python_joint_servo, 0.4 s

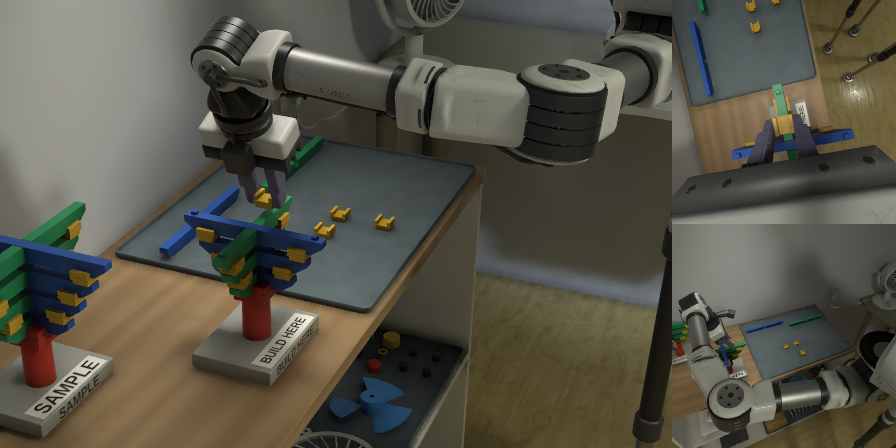R joints -64 95 87 87 63 93 89, 740 121 207, -14 -34 -93, -92 39 0, 25. Torso joints 679. Base. Camera 647 1374 814, 0 -89 -46, -100 -1 1
arm.servo_j([-1.120, 1.654, 1.517, 1.520, 1.108, 1.620, 1.545])
arm.gripper.move(0.025)
torso.move(0.679)
base.move(0.000, 0.000, 0.000)

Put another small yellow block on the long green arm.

arm.servo_j([-1.124, 1.651, 1.517, 1.601, 1.109, 1.586, 1.476])
arm.gripper.move(0.000)
